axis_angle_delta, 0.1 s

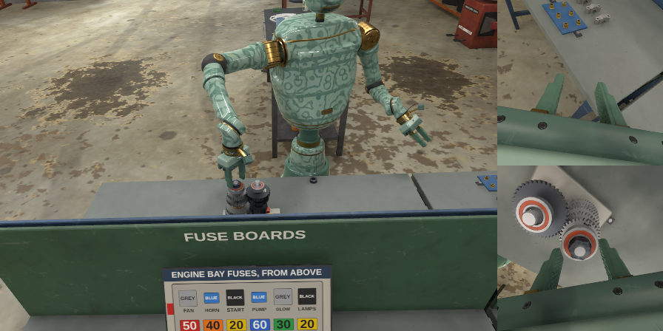R 447 -559 236, 1 -1 -100, 45 -89 1, 52. L 430 333 127, 74 36 -57, 45 -89 2, 45. Base. Camera 1369 -845 1018, -75 27 -60, 38 93 -5

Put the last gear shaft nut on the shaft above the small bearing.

right position: -0.2 0.6 2.4; rotation: 0.00 0.00 1.00 4.5
left position: 0.0 0.0 0.0
base: 0.0 0.0 0.0
